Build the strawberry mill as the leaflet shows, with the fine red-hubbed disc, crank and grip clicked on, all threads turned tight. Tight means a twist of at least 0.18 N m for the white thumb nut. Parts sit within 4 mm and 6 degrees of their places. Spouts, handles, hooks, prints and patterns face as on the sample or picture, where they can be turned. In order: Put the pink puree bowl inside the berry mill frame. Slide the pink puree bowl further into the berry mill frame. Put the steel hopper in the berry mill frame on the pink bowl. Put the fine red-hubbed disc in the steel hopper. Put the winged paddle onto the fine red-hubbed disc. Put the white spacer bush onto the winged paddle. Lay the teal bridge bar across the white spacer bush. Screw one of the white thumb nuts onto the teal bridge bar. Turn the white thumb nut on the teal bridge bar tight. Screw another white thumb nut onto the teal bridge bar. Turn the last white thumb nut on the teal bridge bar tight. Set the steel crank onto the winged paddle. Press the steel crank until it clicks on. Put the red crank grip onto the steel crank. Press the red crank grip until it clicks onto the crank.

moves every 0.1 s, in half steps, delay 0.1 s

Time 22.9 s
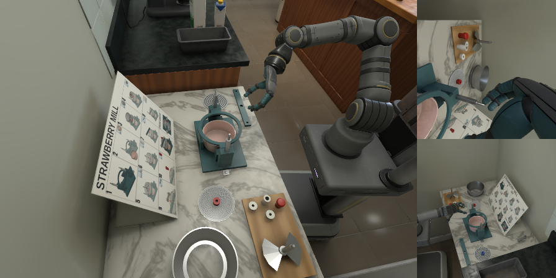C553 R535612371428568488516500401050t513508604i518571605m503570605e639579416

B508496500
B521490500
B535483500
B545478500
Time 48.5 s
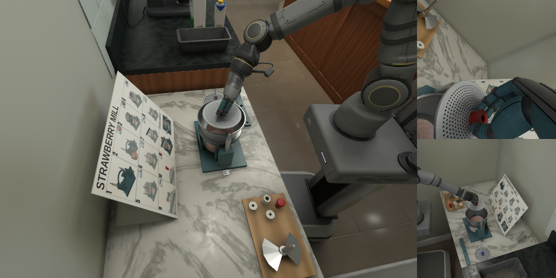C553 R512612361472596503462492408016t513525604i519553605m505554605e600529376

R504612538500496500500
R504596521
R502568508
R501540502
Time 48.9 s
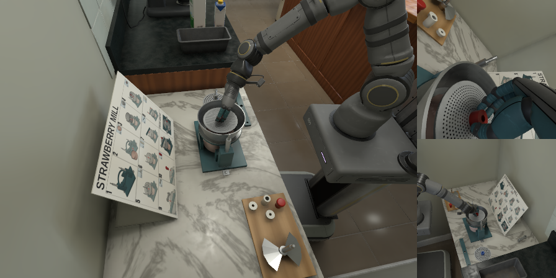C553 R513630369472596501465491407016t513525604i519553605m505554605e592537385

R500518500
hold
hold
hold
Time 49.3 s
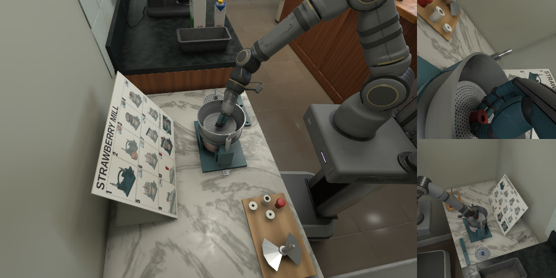C553 R513635369472596502465491407016t513525604i519553605m505554605e590539387

R502502499501500497500
R501508497
R501512497
R501514497
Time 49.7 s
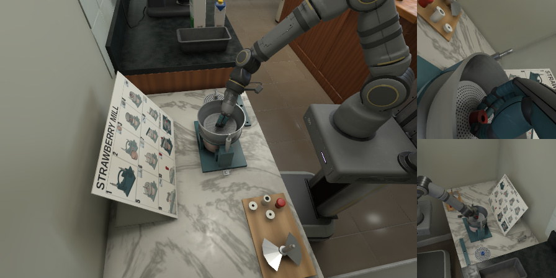C553 R513636369473596502465492407016t513525604i519553605m505554605e590539387

R500516500499500498500
R500520500
R500518500
R500514500t500511497i500496499m500494498
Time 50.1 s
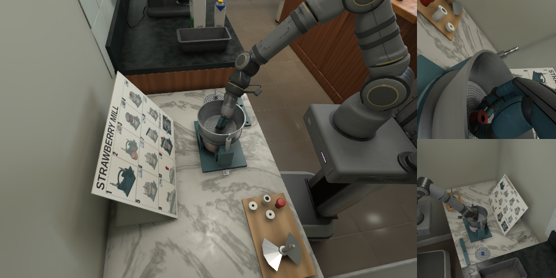C553 R513639369474597502465492407016t513525604i519553605m505554605e588541388

Rt500504499i500498499m500498499
Rt500499500i500501500m500501500
Rt500499500m500501500
Rt500498500i500502500m500502500
Rt500498500i500503500m500502500
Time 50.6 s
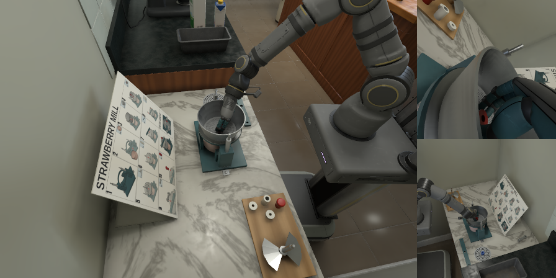C553 R513640369474597502465492407021t513522604i520555605m505556605e587542389

Rt500494500i500506500m500506500
Rt500492500i500508500m500508500
Ri500507500
hold
hold
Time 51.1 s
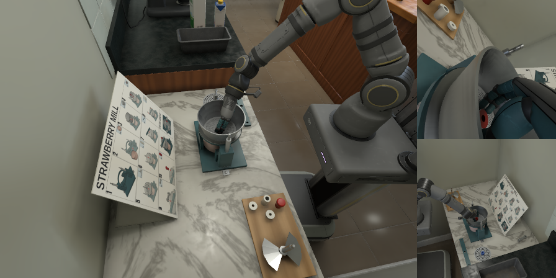C553 R513641369474597502465492407034t512516604i520563605m505563605e587542389

R500486500
R500468500t500504500i500498500m500497500
R502436495t500505500i500496500m500495500
R506412486500496500500i500496500
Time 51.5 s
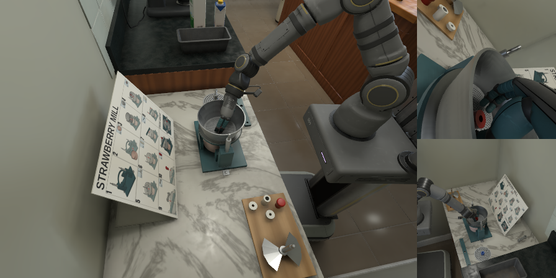C553 R513639369474597502465492407036t512515604i520564605m505564605e588541388

R514396466500490500500t500504500i500499500m500499500
R522392446500484500500t500501500i500499500m500499500
R531400427500480500500t500503500i500498500m500498500
R537414412500476500500t501509498i500495499m500494498
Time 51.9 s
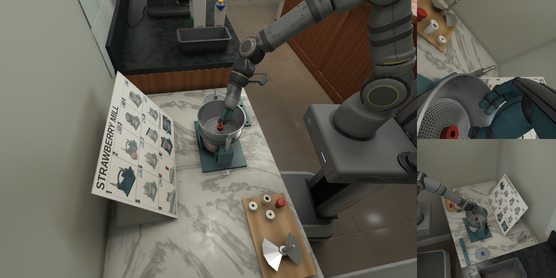C553 R516621363474596500470492405028t513520604i520561605m505560605e598531379

R541438399500472500500t500499500i500499500m501500500
R546462390500468500500m500502500
R548490385498466501500i500502501m500503501
R550510381498464501500
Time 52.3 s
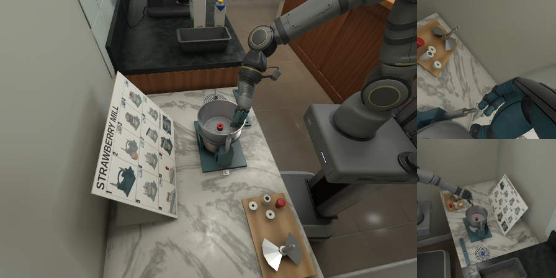C553 R522611348474596497483493402024t513522604i520558605m506558605e603528373

R549524379498464501500
R549530379498464501500
R550534381500466500500
R548534382500466500500
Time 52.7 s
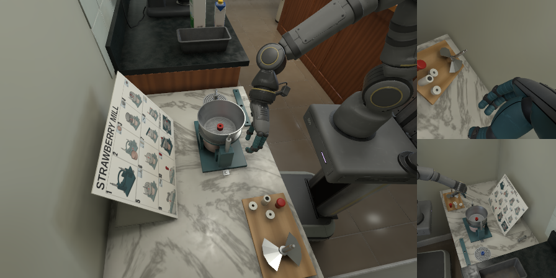C553 R530614328474596491504492400028t512519604i520560606m505560605e603527369

R548536382498466501500
R548538382498466501500
R548540385498466501500
R548540385498466501500
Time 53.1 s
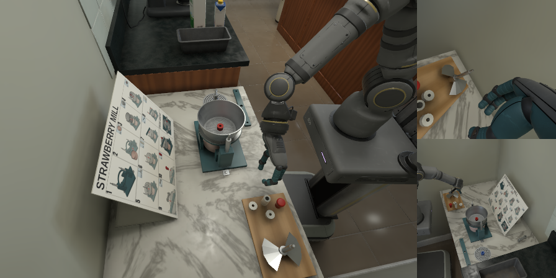C553 R540621305476596486526492404028t512519604i520560606m505560605e595531366

R548540385498466501500
R548542385498468501500
R547540387498468501500
R542538396498470501500
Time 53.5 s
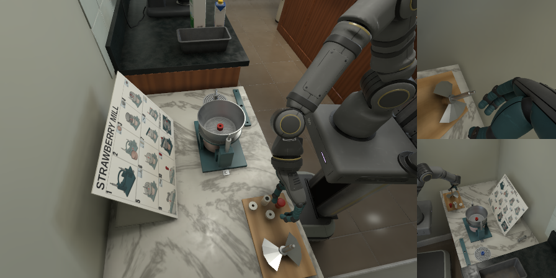C553 R547627288479596481542492410028t512519604i520560606m505560605e587535362

R533530419498476501500
R525522443498484501500
R513512469
R507506487500496500500
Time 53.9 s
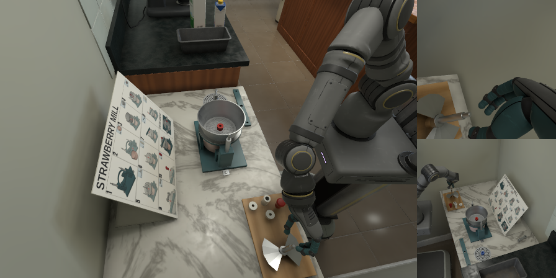C553 R554633272482596478556491417028t512519604i520560606m505560605e579542354

hold
hold
hold
R501506502
R502518504
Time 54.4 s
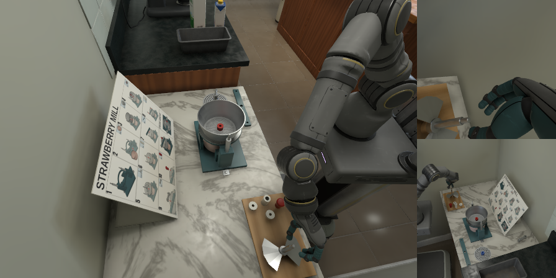C553 R554634271482596478556492418028t512519604i520560606m505560605e579543353

R502534504
R502548504
R500558504
R499558503t500503500i500496500m500497500
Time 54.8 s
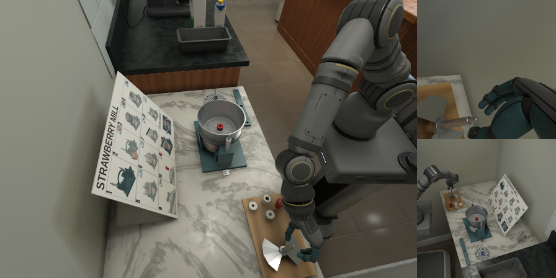C553 R555640271482596478556491418028t512519604i520560606m505560605e575547353

R499548503t500505500i500494500m500495500
R501534502i500494500m500495500e486520494
R501520502498502501500t500504500i500494500m500495500
Rt500504500i500494500m500495500
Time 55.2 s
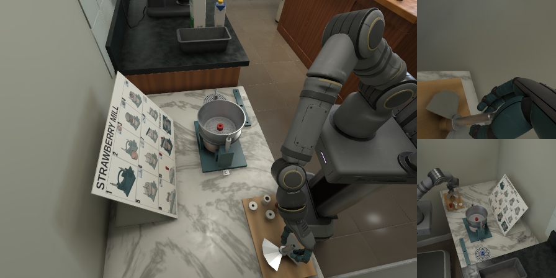C553 R555648271482596478556491418018t513524604i520554606m505555605e572551353

Ri500494500m500495500
R501500502500500500500t500504500i500494500m500495500
Rt500504500i500494500m500495500
Rt500504500i500493499m500495500
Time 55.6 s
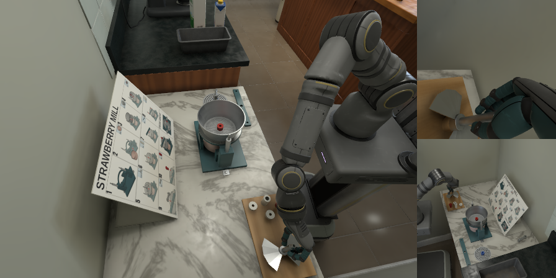C553 R555648271482596477556491417009t513527604i520548606m505550605e572551353

Rt500501500i500497499m500499500
Rt501506498i499496498m500498498
Rt501512496i498495498m500496497
Rt502514495i498494497m499494497
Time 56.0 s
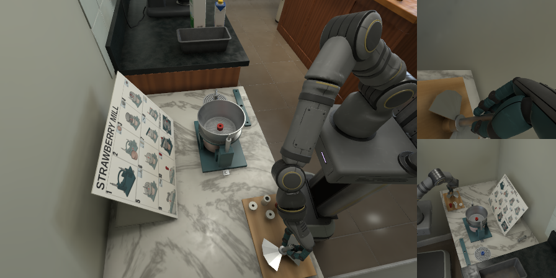C553 R555648271482596477556491417005t513529604i521545606m505548605e572551353

R499494503i498493497
R499488503i498492497m499493497
R499474503m500493497
R501454502
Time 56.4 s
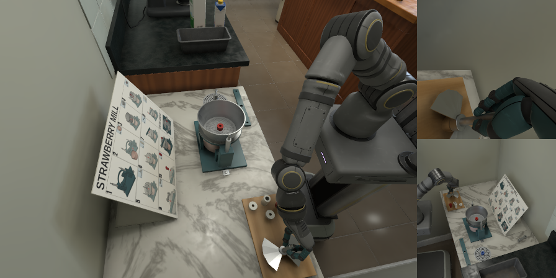C553 R555648271482596477556491417003t513530604i521544605m504547605e572551353

R497432508
R491412522500504500500
R482404545500508500500
R474402569500514500500
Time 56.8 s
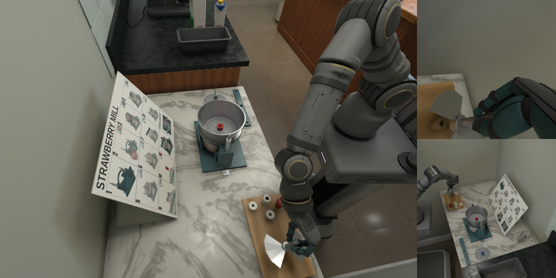C553 R554636273481596478555491417003t513530604i521544605m505547605e577545354

R465408587500518500500
R460414598500520500500
R456420605500522500500e577450529
R456426609500522500500
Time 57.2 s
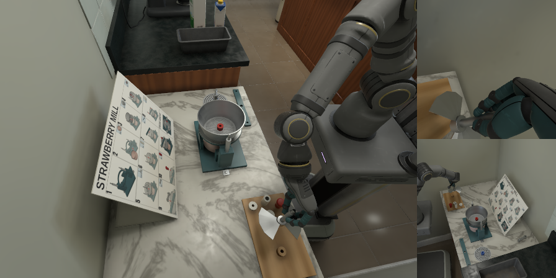C553 R547620289478596480545491411003t513530604i521544605m505547605e591532363

R455428612502524499500
R454432614502524499500
R452436615500524500500
R451440616500524500500
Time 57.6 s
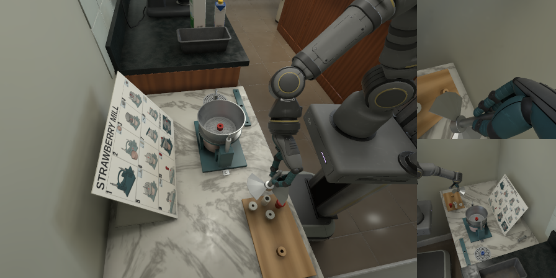C553 R540609306476596483534492406003t513530604i521544605m505547605e600528365

R450442619500526500500
R450444619500526500500
R451448621502526499500
R449452622502526499500
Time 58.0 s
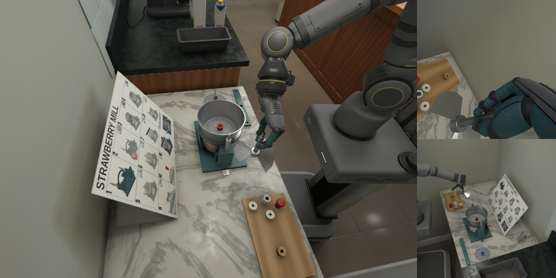C553 R532600325474596486520491402003t513530604i521544605m505547605e607526367

R450464623502526499500
R450480623500526500500
R450506619500524500500
R452538614501524502500
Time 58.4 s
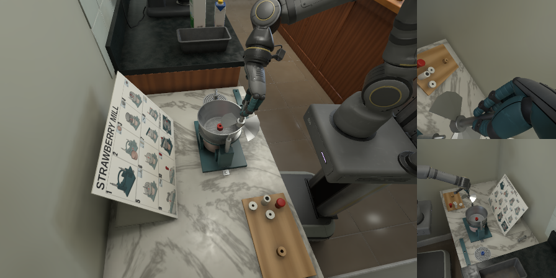C553 R523595346473596491505492400003t513530604i521544605m505547605e606526370

R457568602500522500500
R462592590501520502500
R469600573500516500500
R477602556502512499500
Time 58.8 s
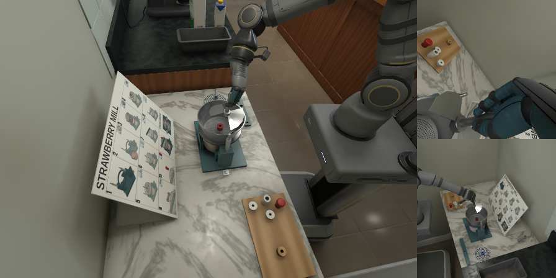C553 R516606362471596494492492401003t513530604i521544605m505547605e599530377

R485586537502508499500
R492564520
R497538508501502502500
R499518503
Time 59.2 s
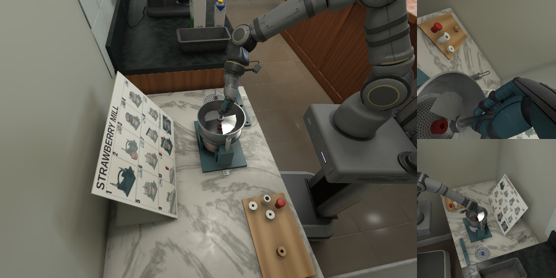C553 R513620369472596496488492401003t513530604i521544605m505547605e592535383

hold
hold
hold
R500500500498500496500
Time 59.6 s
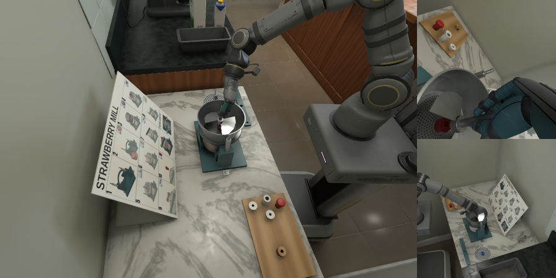C553 R513622369471596496488492401003t513530604i521544605m505547605e592536384

R500502500498498492500
R500510500497498490500
R498514501
R500518500
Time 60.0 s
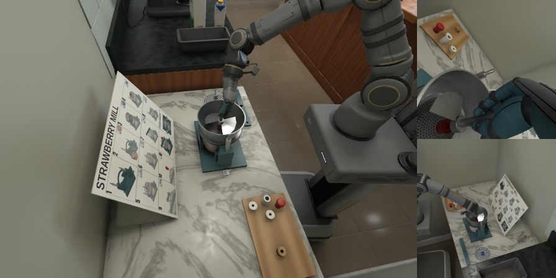C553 R513623369475597495488492401003t513530604i521544605m505547605e590537385

R500516500
hold
hold
hold
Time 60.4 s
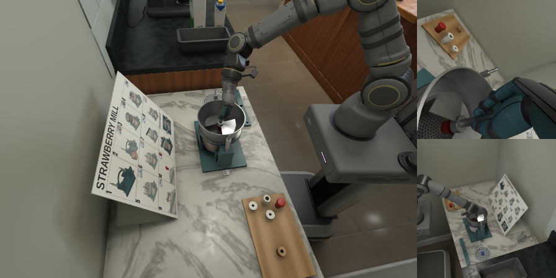C553 R513625368476597494488491401003t513530604i521544605m505547605e589538385

Rt501513496i498494498
hold
hold
R501502502
R501506502
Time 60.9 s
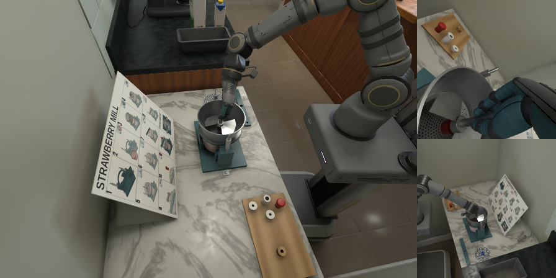C553 R513625368476597495488491401003t513530604i521544606m505547605e589538385

R501510502
R501510502t501510497i498495498m500494497
Rt500503499i499498499m500498499
Rt500499500i500501500m500501500
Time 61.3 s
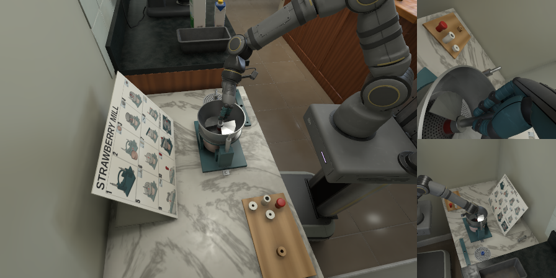C553 R513627369476597495488491401003t513530604i520544606m505547605e588539386

Rt500499500i500502500m500501500
Rt500499500i500502500m500502500
Rt500498500i500503500m500502500
Rt501494500i500507500m500506500
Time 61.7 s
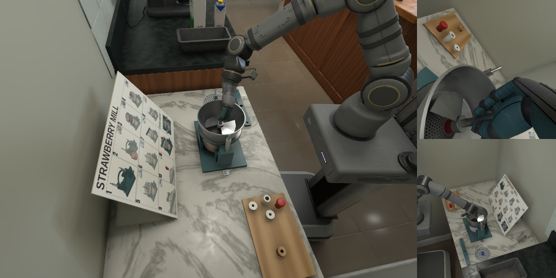C553 R514627369476597495488491401008t512528605i520546606m505550606e588539386

Rt501492500i500512500m500509500
Rt500495500i500510500m500507500
Ri500506500
hold
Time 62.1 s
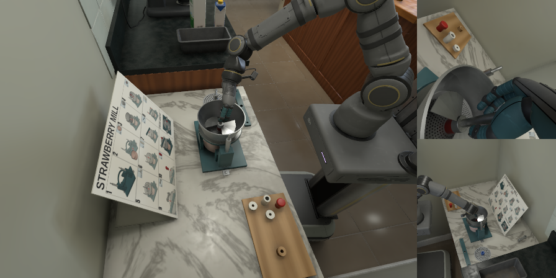C553 R514627369476597495488491401024t513521605i520558606m505558606e588539386

R500492500
R500480500
R500456500t500496500i500504500m500504500
R498432501t500494500i500506500m500506500
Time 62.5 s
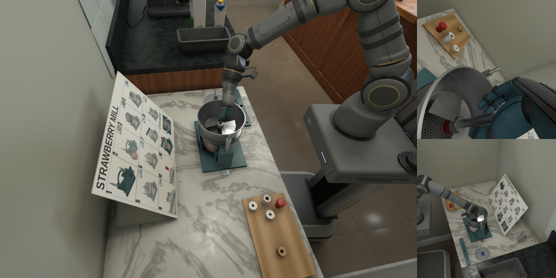C553 R514624369476597494488491401026t512520605i520559606m505559606e590538385

R504420491499498498500
R515424472498496496500
R530442447499492494500
R542466423500490491500
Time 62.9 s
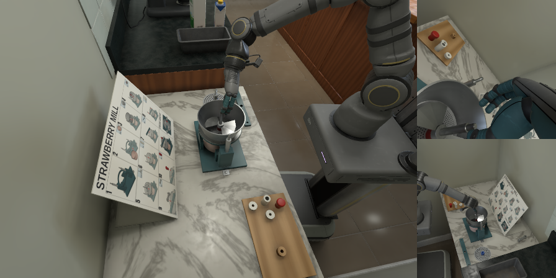C553 R515613366477597494490491401036t512515605i520564606m505564606e593534382

R550492408501488488500
R555518399501486488500
R556540396501486488500
R557554398501486488500
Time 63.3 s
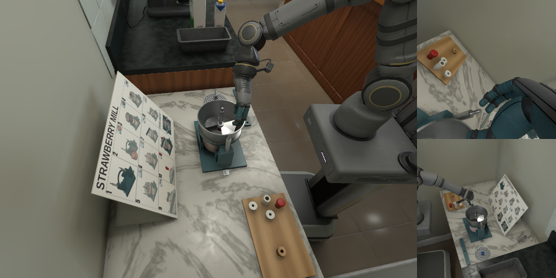C553 R523612351483598493496492400036t512515605i520564606m505564606e598530376

R556564401501486488500
R553570404501486488500
R552576407501486488500
R550578408502488490500
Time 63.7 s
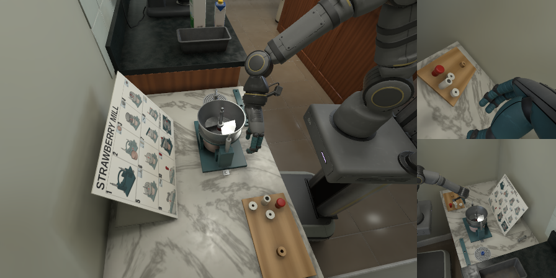C553 R533623334490599493504493400036t512515605i520564606m505564606e596530373

R549580411502488490500
R549582411502488490500
R548582416502488490500
R545580420501488493500
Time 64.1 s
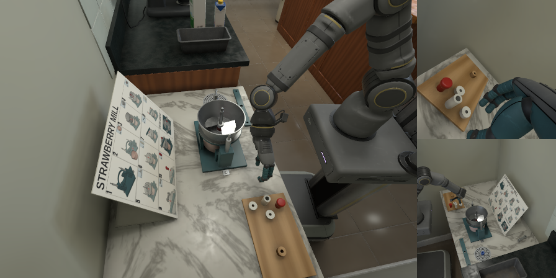C553 R543639317497600494511494401036t512515605i520564606m505564606e586536371

R538568432501490493500
R530552447
R520532468501496497500
R510516484
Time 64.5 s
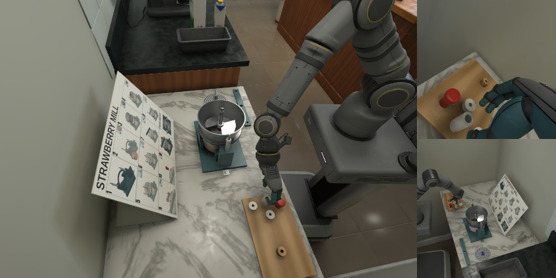C553 R548648308501600494515494401036t512515605i520564606m505564606e579542368

hold
hold
hold
R499506503
R499516503
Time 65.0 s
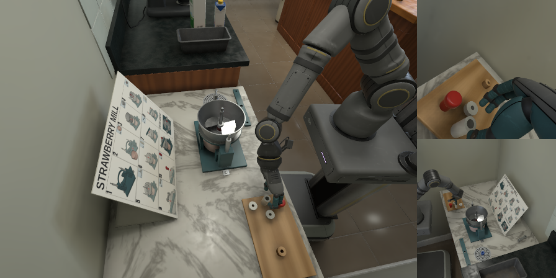C553 R549649307501600495516495401036t512515605i520564606m505564606e578543368

R499530503
R501538502t500504500i500496500m500496500
R501536502t500506500i500494500m500494500
R501528502i500494500
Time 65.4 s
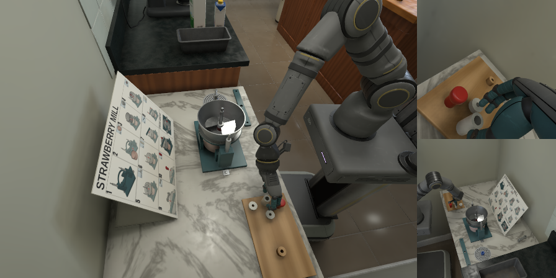C553 R549654307501600495516495401033t512517605i520562606m505562606e575546368

Rt500505500i500493500m500494500
Rt500504500i500493500m500494500
Rt500504500i500493500m500494500
Rt500504500i499493500m500494500
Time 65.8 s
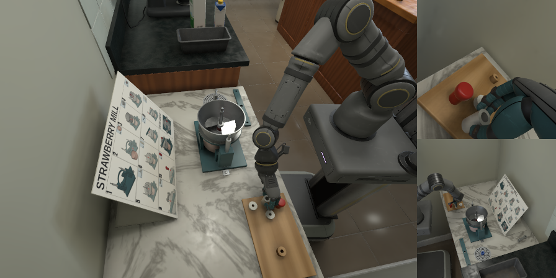C553 R549657307501600495516495401018t513523605i521553606m505554606e573549369

Rt500502500i499493500m500494500
Rt500503499i499497499m500498499
Rt501509498i499497498m500497498
Rt501515496i499495498m500496497
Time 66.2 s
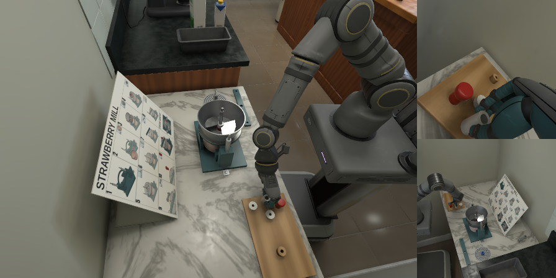C553 R549657307501600495516495401015t513523605i520550606m505552606e573549369

R499496503t501516495i499494497m500494497
R497488504i499492497m500493497
R493470513499502498500m499492497
R486450525499508498500t501514496
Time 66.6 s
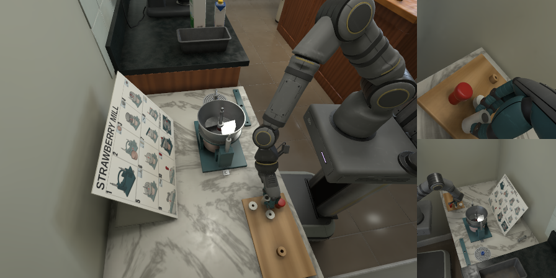C553 R548655307501600494516494401013t513525604i520550605m506552605e574547369

R477430543500514500500
R467414559500522500500
R459406570500526500500
R454404579500528500500
